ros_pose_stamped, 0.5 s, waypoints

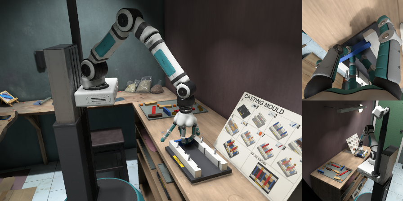R 501 -309 56, -1 4 -100, 27 -96 -4, 9, tips 0 -13 147, 90 -29 145, 7 10 146, -7 10 147, -99 -32 140. Base. Camera 295 -1234 584, 6 94 -33, 100 -7 -3
pose: {position: {x: 0.5007, y: -0.3090, z: 0.0559}, orientation: {x: -0.991, y: -0.134, z: 0.002, w: 0.018}}
gripper: {position: 0.0090}
thumb: {thumb_x: 0.0000, thumb_y: -0.0131, thumb_z: 0.1468}
index: {index_x: 0.0897, index_y: -0.0290, index_z: 0.1448}
middle: {middle_x: 0.0075, middle_y: 0.0098, middle_z: 0.1461}
ring: {ring_x: -0.0074, ring_y: 0.0095, ring_z: 0.1466}
little: {little_x: -0.0994, little_y: -0.0320, little_z: 0.1405}
base: {forward: 0.0000, left: 0.0000, turn_left: 0.000}

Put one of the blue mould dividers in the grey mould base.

pose: {position: {x: 0.5008, y: -0.3086, z: 0.0500}, orientation: {x: -0.991, y: -0.134, z: 0.001, w: 0.017}}
gripper: {position: 0.0000}
thumb: {thumb_x: 0.0000, thumb_y: -0.0050, thumb_z: 0.1427}
index: {index_x: 0.0894, index_y: -0.0288, index_z: 0.1449}
middle: {middle_x: 0.0065, middle_y: 0.0048, middle_z: 0.1441}
ring: {ring_x: -0.0064, ring_y: 0.0036, ring_z: 0.1446}
little: {little_x: -0.0994, little_y: -0.0319, little_z: 0.1406}
base: {forward: -0.0002, left: -0.0002, turn_left: 0.001}
